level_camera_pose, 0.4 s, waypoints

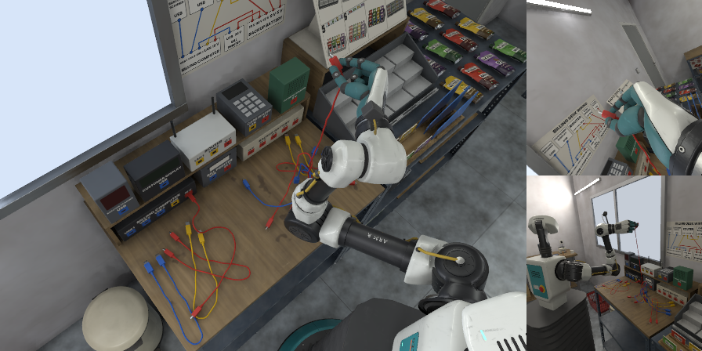R 177 543 570, -60 19 77, 72 -29 63, 2, tips 16 34 124, 16 56 125, 7 45 63, -10 43 56, -22 42 51. Base. Camera 1967, 4 86 51, 100 -5 0
R544636393440519577572471563002t500500500i500500500m500500500r500500500l500500500 B500500500

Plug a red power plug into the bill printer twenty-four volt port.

R550631379427505568567486573000t503525490i505475488
